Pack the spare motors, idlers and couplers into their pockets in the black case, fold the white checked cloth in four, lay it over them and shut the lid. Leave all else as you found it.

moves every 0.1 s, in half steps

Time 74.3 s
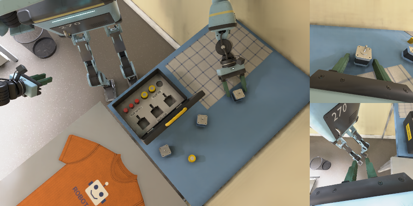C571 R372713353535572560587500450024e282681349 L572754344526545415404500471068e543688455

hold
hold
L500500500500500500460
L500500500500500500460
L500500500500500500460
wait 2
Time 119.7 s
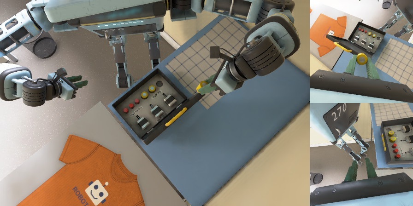C571 R410713349545572553576500435024e321681361 L522673322447585503552529580028e584663379

L456566549498546487500e497510492
L455574548498546487500
L453572547498546487500
L455574545498546487500
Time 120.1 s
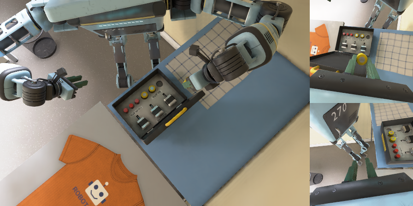C571 R410713349545572553576500435024e321680361 L512689333460590519579524556028e583667376

L457572545498546487500
L456572547498546487500
L455574545497546486500e472514463
L456574544497546486500e465512459
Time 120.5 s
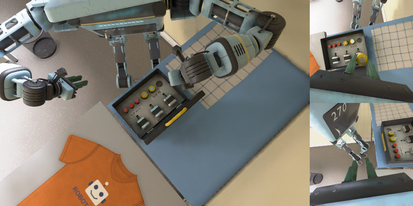C571 R410713349545572553576500435024e321680361 L502705343478593528596516524028e578671368

L457572542498546487500e462520456
L457574542498546487500e456522453
L456574544498546487500
L457570542497544489500
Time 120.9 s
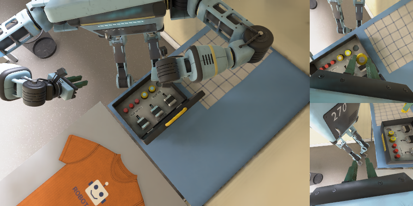C571 R410713349545572553576500435024e321680361 L493722353498595531599506488028e568676358

L460574539497542489500
L474576525497528492500
L488572510498512496500e477534487
L497550503e494522497
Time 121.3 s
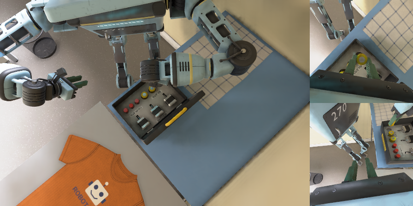C571 R410713349545572553576500435024e321681361 L487736358510595529594500467028e558683351

L500526500e497512500
L500510500
hold
hold
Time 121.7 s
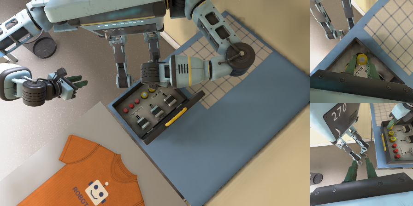C571 R410713349545572553576500435024e321681361 L487742359510595529594500466028e558685351

L496504499
L492508500
L493512502
L499514501
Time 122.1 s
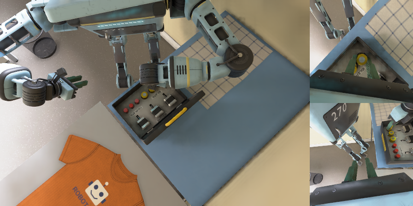C571 R410713349545572553576500435024e321681361 L485744359510595529594500467028e557686350

L501514501
L500514500
L500514500
L500514500
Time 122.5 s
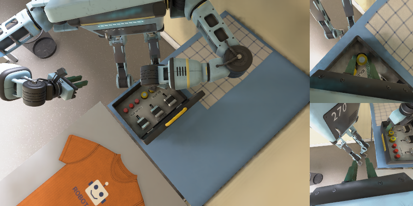C571 R410713349545572553576500435024e321681361 L486747359511595529594500466028e556688350

L499510499
L500506500
L499506501
hold
hold
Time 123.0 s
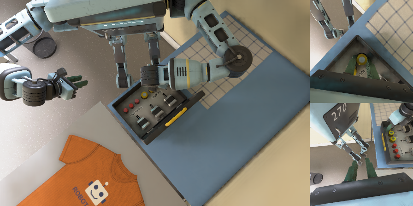C571 R410713349545572553576500435024e321681361 L486747359510595529594500466028e557689350

L499506501500500500515
L499506501500500500508
hold
L500506500
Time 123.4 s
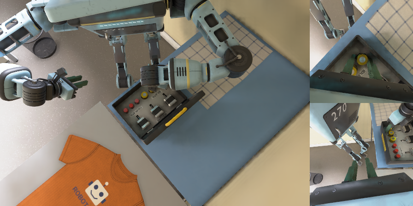C571 R410713349545572553576500435024e321681361 L485747359510595529594500466036e557689350

hold
hold
L499476499
L493446493499496499500
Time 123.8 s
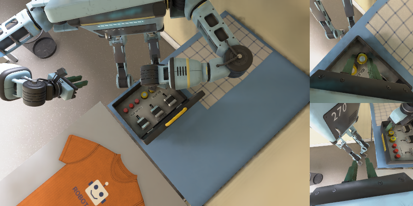C571 R410713349545572553576500435024e321681361 L485744358510595529594500467036e557688350

L472428477494490500500
L454424459489482503500e471450481
L448428445487478505500e466448481
L446436438486478503500
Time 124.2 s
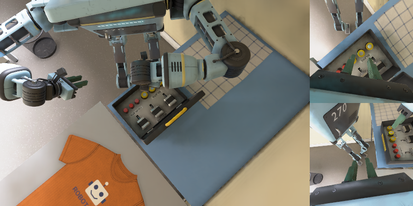C571 R410713349545572553576500435024e321681361 L476728348505597522598500480036e551678347

L447446428484478502500
L450454419482476502500
L452460414479476502500
L454464412479478502500
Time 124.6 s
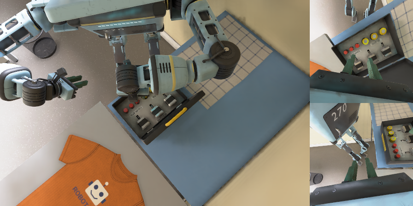C571 R410713349545572553576500435024e321681361 L466719332501599510600499496036e540670343

L460470421482480502500
L469478437486484500500
L482492464492490500500
hold
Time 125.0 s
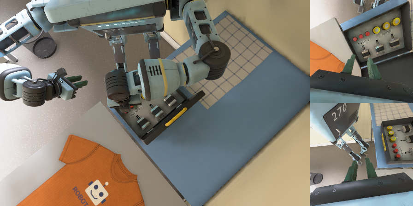C571 R410713349545572553576500435024e321681361 L459714319500600501600500508036e532667341

hold
L501502499
hold
hold
hold
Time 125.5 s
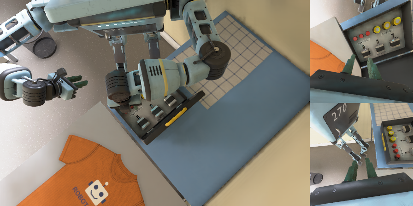C571 R410713349545572553576500435024e321681361 L459714319500600500600500508036e532667341

B499499505
B499499515
B498498526
B497497536
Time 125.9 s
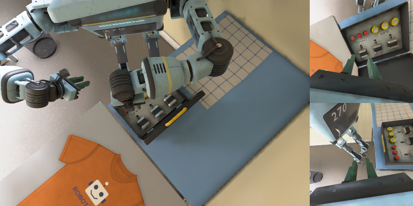C571 R412713348543572554578500437024e324681356 L462714319500600500599500511036e536667345

B496497545
L499500501 B495496553
B494495560
B494495566
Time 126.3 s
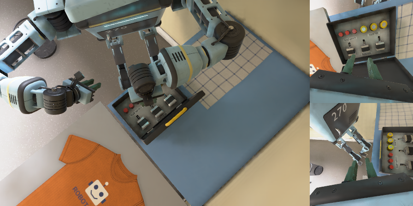C571 R426713345533572561588500452024e336681339 L479715325500600500596500528036e547667362

B494495571
B494494575
B494494578
B493494578
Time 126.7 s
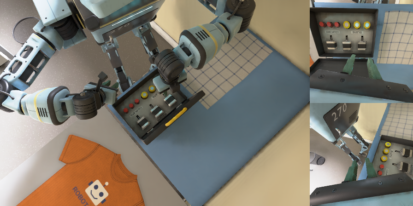C571 R441713344521572566595500470024e358681318 L498715335500600500588500547036e558667388

B493494577
B494494574
B494495570
B494495565
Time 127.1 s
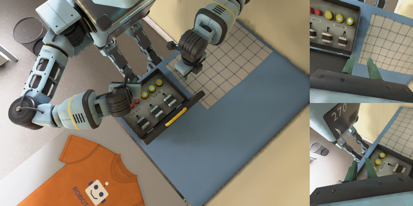C571 R461713348503572569600500496024e384681303 L518715354500600500573500568036e562667417

B495495560
B496496552
B496497543
B497498534
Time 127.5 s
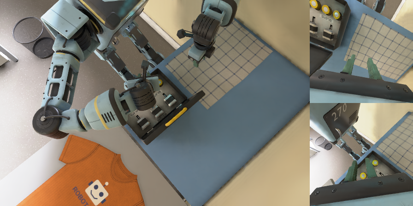C571 R473713352491572569599500512024e404681296 L528715368500600500561500579036e562667437

B498498524
B499499513
hold
hold
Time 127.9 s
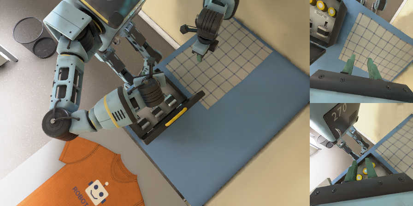C571 R477713354488572568599500517024e410681294 L531715372500600500557500582036e561667443

hold
hold
R526520525491496497500 L514502494500502500500
R552540549481494493500 L531506485500506500500
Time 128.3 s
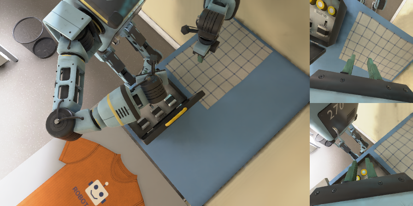C571 R480716358488575565598499519024e413681294 L533715371500600500559500581036e561667443

R563550559477494492500 L543518480500508500500
R564550558477494492500e601500513 L548528479500510500512
R563548559476492494500e608496520 L550534479500510500500
R564544560477494492523e610496529 L555538480499510499500
